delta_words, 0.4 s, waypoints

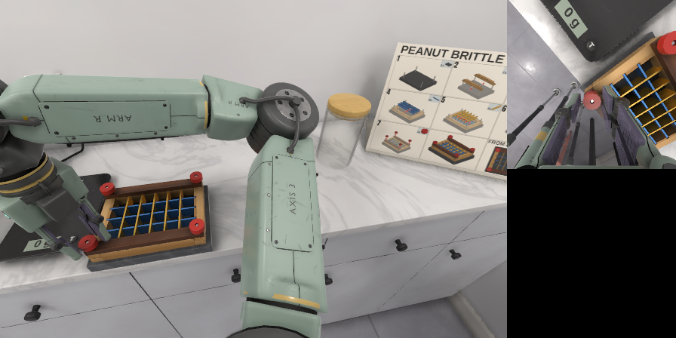R -291 366 217, 0 100 0, 47 0 88, 35. Base. Head 9 43. Camera 449, 0 68 73, 100 0 0

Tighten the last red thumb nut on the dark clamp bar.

R right 1 ccw 53 B500500500
